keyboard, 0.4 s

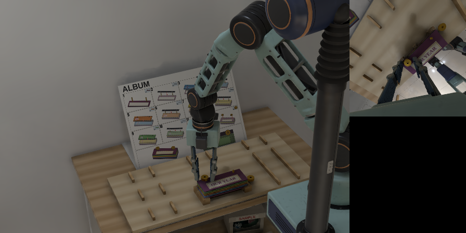R 40 1123 1451, 1 100 0, 98 -1 -17, 36. Base. Camera 1214, -3 53 85, 100 5 0

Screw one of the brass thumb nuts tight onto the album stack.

> x18
